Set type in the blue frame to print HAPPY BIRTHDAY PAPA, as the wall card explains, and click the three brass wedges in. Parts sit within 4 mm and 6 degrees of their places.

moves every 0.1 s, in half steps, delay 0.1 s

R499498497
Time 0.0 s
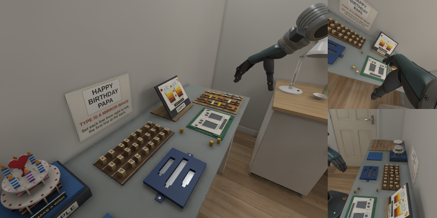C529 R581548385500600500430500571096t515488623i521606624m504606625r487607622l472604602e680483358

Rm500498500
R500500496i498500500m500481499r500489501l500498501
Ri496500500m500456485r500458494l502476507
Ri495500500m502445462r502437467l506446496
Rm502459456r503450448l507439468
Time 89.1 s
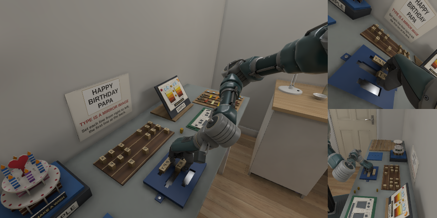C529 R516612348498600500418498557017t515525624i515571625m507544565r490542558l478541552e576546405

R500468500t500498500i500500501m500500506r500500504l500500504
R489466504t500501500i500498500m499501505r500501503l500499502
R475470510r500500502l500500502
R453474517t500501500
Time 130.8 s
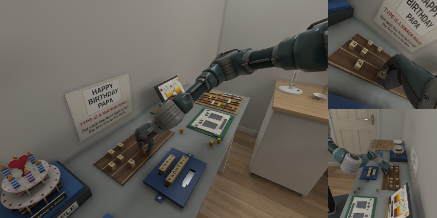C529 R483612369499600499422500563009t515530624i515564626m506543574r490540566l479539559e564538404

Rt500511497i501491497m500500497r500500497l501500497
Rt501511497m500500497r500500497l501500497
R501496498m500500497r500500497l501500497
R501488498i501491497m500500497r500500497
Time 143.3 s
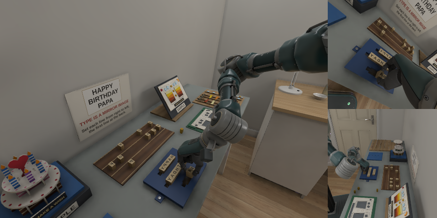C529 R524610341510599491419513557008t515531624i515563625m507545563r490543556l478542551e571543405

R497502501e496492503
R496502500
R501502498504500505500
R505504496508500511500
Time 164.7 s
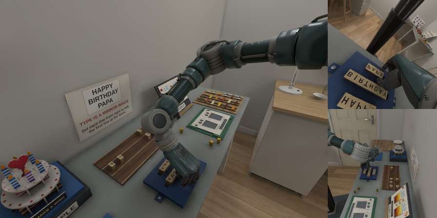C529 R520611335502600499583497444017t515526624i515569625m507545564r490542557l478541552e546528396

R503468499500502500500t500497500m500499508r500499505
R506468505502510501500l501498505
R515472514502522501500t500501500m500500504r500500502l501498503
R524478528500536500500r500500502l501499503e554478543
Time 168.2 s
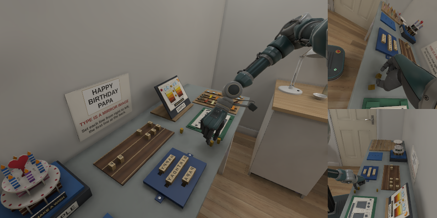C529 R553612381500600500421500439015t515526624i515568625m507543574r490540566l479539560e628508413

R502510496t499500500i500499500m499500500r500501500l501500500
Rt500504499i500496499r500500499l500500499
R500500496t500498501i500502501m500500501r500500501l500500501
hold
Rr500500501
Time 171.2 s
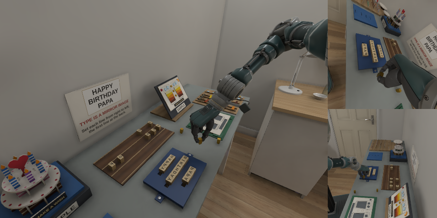C529 R534599368501600499403501477001t515536625i516559626m507545563r490542556l478542551e614513417

R416498440502556501500
R399500426501566503500
R396502422501570503500e317574463
R406506430500564500500e335564445
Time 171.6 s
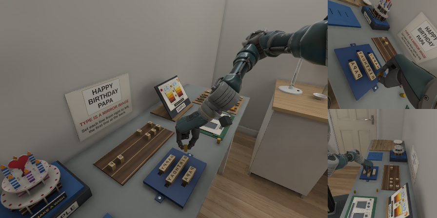C529 R516599355500600499402500518001t515536625i516559626m507545563r490542556l478542551e580526414

R423510440500554500500e366554437
R441516452500542500500e402542441
R461522467502530501500e438534455
R476526481502518501500
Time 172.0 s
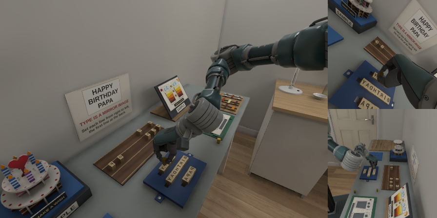C529 R500602343500600498415501552001t515536625i516559626m507545563r490542556l478542551e558536402

R493528492
R499522497
R501516498t503513496r500501500
R502510496500500500500
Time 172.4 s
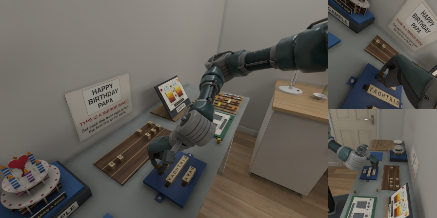C529 R498608342499600499418500557001t515536625i516559626m507545563r490542556l478542551e556539399

hold
hold
hold
hold
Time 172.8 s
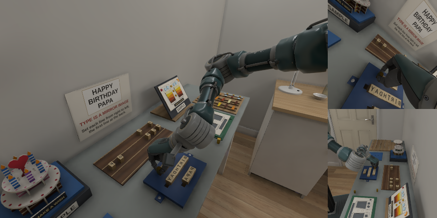C529 R498609342499600499418500557001t516536625i516559626m507545563r490543556l478542551e556540399

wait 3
R502498501
hold
hold
R502500496
hold
hold
R504502497504502502500
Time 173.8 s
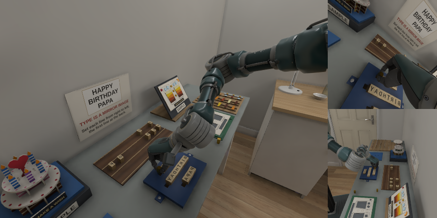C529 R498609342499600499418500557001t516536625i516559626m507545563r490543556l478542551e557539399

R505506498507502504500
R504510497507502504500
R502510496
R502510496
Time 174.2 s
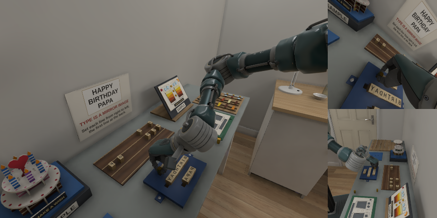C529 R498610342498600503419497558001t516536625i516559626m507545563r490543556l478542551e556541398

R501510498
R501506498
R501502498
R501502498
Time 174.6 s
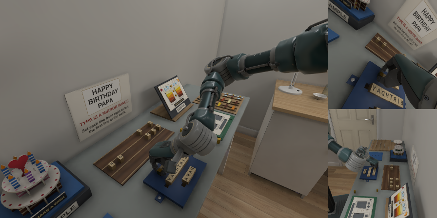C529 R498612342498600503419497558001t516536625i516559626m507545563r490543556l478542551e556542398

hold
hold
R501502498500498500500t501508498i501493498
Rt500501500i500499500
Rt500499500i500501500
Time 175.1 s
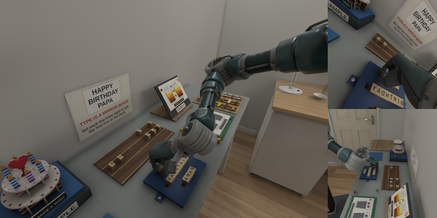C529 R498612342498600502418497558002t516536625i516559626m507545563r490543556l478542551e556542398

Rt500498500i500501500
Rt500497500i500502500
Ri500502500
R504496497t500491500i499506499m500499503r500498502l500499502
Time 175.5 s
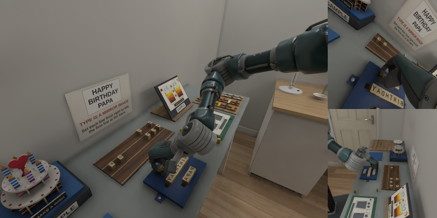C529 R498612342498600502418497557005t516534624i516562626m507545563r490543556l478542551e556542398

R504488497t500489500i499506499r500497504l500499503
R501474498m500499507r500498507l501498506
R500464500t499498500m500499504l501499503e495478506
R494472504501500503500r500500504l501498503
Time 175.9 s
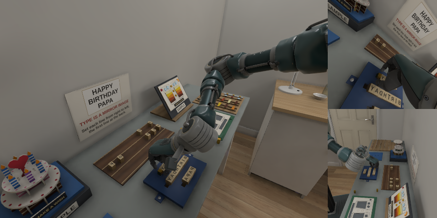C529 R498607342498600502418497557017t515524624i515568625m507544569r490540562l478540556e556540399

R485484508500500504500m499500502r500500502l501499503
R480496512500500504500t500501500r500500502
R480500512500498504500m500500502r500500502l500500502
R490500506m500500502
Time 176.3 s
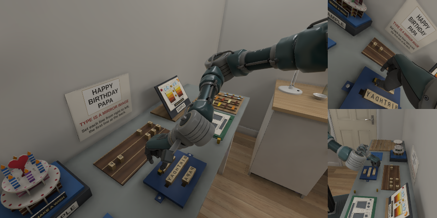C529 R495606345495600502418494557015t515526625i515568625m506544571r490540565l479539559e556538400

Rm500500502l500500501
Rm500500502
Rm500500502
R501500498m500500502
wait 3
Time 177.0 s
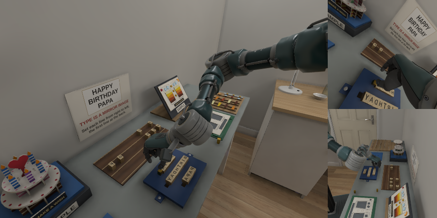C529 R494606345494600502418494557015t515526625i515568625m506543574r490540566l479539559e556538400

R501506498
R501512498
R503516499
R504514500
R507516504
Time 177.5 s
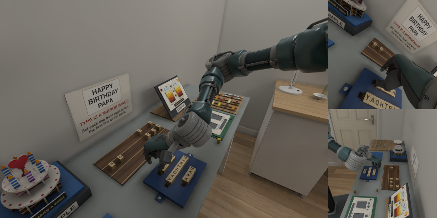C529 R494608346494600502418494557015t515526624i515568625m506543574r490540566l479539559e557539400

R506522505
R506526505
R505530507503502499500t498497501
R507532508
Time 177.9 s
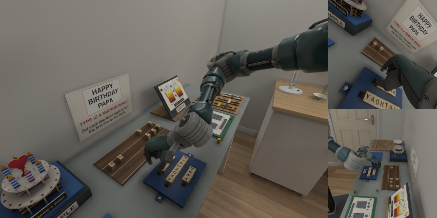C529 R495608346494600501418494557013t516528624i515568625m506543574r490540566l479539559e558539400

R507534508t498497501
R505536507t497497501
Rt496496501
hold
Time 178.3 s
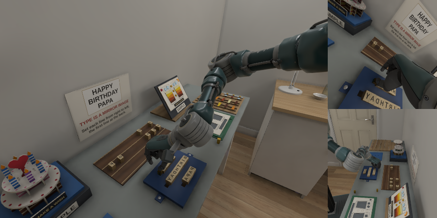C529 R495608346493600500418495557013t517528623i515568625m506543574r490540566l479539559e558539401

Rt495495502
R505532507
R503524504t494494502
R500514500t494494502e492502494
R499504497t494493502e489498495
R498494495t494494502
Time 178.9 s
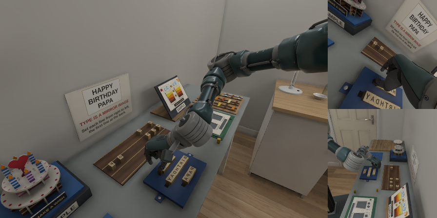C529 R494608346494600501418495557015t516526624i515568625m506543574r490540566l479539559e557538400

R501488494
R504482497
R511476510t503503499
R519474530500498500500t504505498
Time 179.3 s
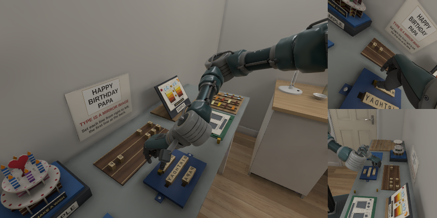C529 R494605346494600502418494557020t510521626i515568625m506543574r490540566l479539559e557537401

R529478553
R539486574499498497500t502502499e574462549
R550492595499496497500e599454553
R558494610499496497500e620446552
